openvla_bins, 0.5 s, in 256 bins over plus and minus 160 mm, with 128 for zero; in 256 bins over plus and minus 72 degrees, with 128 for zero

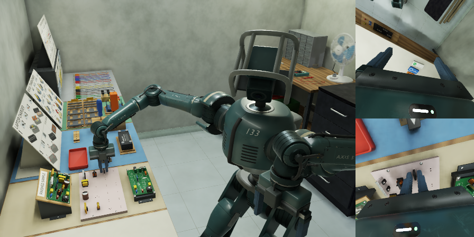R -343 236 1480, 0 90 43, 96 -12 27, 14. L 236 251 755, 0 90 43, 56 36 -75, 110. Base. Camera 865, 0 -90 -43

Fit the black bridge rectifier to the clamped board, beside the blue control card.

128 128 128 128 128 128 0 128 128 128 128 128 128 255 128 128 128
